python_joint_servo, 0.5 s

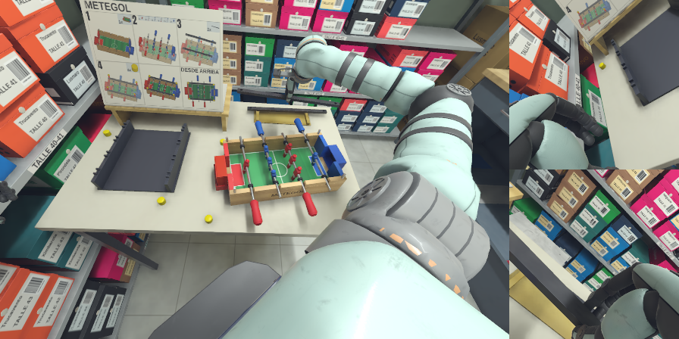R joints 21 89 -13 98 80 -83 90, 483 -548 167, 3 2 -100, 71 -70 1, 15, tips 13 26 105, 18 54 106, 3 54 105. L joints 52 57 -32 111 84 -93 60, 528 201 172, 0 0 -100, -94 35 0, 36, tips 13 -15 104, 18 -64 106, 3 -64 106. Torso joints 254. Base. Head -40 49. Camera 111 -51 552, 42 -42 -80, -64 -77 7
right.servo_j([0.358, 1.549, -0.235, 1.718, 1.397, -1.452, 1.568])
right.gripper.move(0.015)
right.move_thumb(0.013, 0.026, 0.105)
right.move_index(0.018, 0.054, 0.106)
right.move_middle(0.003, 0.054, 0.105)
left.servo_j([0.903, 0.993, -0.555, 1.942, 1.469, -1.630, 1.045])
left.gripper.move(0.036)
left.move_thumb(0.013, -0.015, 0.104)
left.move_index(0.018, -0.064, 0.106)
left.move_middle(0.003, -0.064, 0.106)
torso.move(0.254)
base.move(0.000, 0.000, 0.000)
head.move(-0.694, 0.849)

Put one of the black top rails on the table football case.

right.servo_j([0.111, 1.677, -0.146, 2.091, 1.334, -1.332, 1.651])
right.gripper.move(0.000)
right.move_thumb(0.013, 0.031, 0.103)
right.move_index(0.018, 0.051, 0.106)
right.move_middle(0.003, 0.052, 0.105)
left.servo_j([0.904, 0.992, -0.556, 1.940, 1.468, -1.630, 1.044])
left.move_index(0.018, -0.064, 0.105)
base.move(0.000, 0.000, 0.001)
